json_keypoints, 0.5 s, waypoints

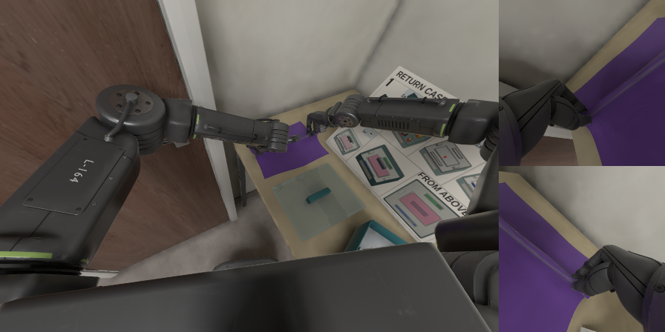R 573 -302 851, 2 0 -100, 96 28 2, 0, tips 12 29 105, 20 38 104, 6 39 106, -8 35 48, -18 34 43. L 510 -91 851, 1 1 -100, -96 -29 -2, 0, tips 11 -29 105, 15 -39 104, 5 -38 105, -8 -35 48, -18 -34 44. Base. Camera 124 -11 1354, 54 -7 -84, -12 -99 0
{"right": {"points": [571.1, -302.3, 970.6, 563.8, -305.0, 850.4, 583.0, -299.3, 850.8], "thumb": [12.5, 28.6, 105.2], "index": [19.9, 38.3, 104.2], "middle": [5.6, 39.2, 105.7], "ring": [-8.4, 34.7, 47.8], "little": [-17.9, 34.2, 43.1]}, "left": {"points": [508.0, -92.2, 970.5, 500.3, -94.3, 850.4, 519.4, -88.5, 850.7], "thumb": [11.4, -28.7, 105.1], "index": [14.8, -39.4, 104.4], "middle": [4.9, -37.6, 105.2], "ring": [-8.0, -34.6, 48.0], "little": [-17.8, -33.9, 43.5]}, "base": [0.0, 0.0, 0.000]}

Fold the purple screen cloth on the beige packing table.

{"right": {"points": [559.4, -304.1, 1001.8, 551.7, -306.8, 881.7, 570.8, -301.2, 882.0], "thumb": [14.3, 49.5, 96.9], "index": [17.4, 31.5, 101.2], "middle": [3.8, 29.7, 100.2], "ring": [-8.9, 35.1, 47.4], "little": [-18.0, 35.4, 42.9]}, "left": {"points": [497.0, -98.6, 1001.2, 489.1, -100.4, 881.0, 508.5, -94.2, 881.4], "thumb": [14.4, -50.3, 97.3], "index": [16.6, -29.4, 100.5], "middle": [3.4, -29.9, 100.1], "ring": [-8.1, -34.8, 47.7], "little": [-17.8, -34.8, 42.6]}, "base": [-0.1, 0.1, 0.000]}
